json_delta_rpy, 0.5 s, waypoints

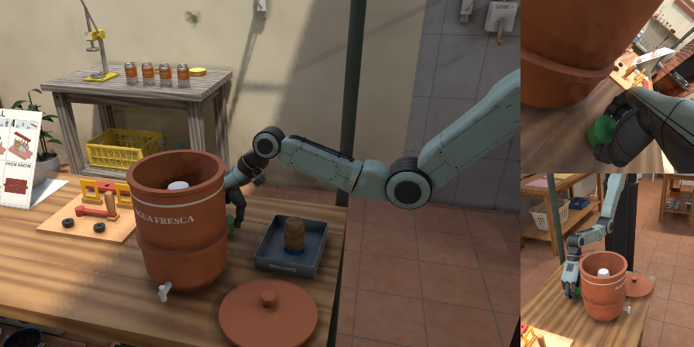R 756 -213 42, 0 0 -100, 99 -17 0, 52, tips 20 21 148, 31 92 150, 7 91 149, -13 49 73. Camera 666 775 681, -1 -89 -45, -100 2 -1

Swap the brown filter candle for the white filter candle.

{"arm": {"position": {"x": -0.5, "y": 0.2, "z": 112.7}, "rotation": {"roll": 0.0, "pitch": -0.1, "yaw": 0.8}, "grip": 0.32, "thumb": {"thumb_x": 0.9, "thumb_y": 19.7, "thumb_z": -3.5}, "index": {"index_x": -0.6, "index_y": -10.5, "index_z": -1.3}, "middle": {"middle_x": 0.7, "middle_y": -10.2, "middle_z": -2.1}, "ring": {"ring_x": 0.0, "ring_y": 1.6, "ring_z": -5.1}}}
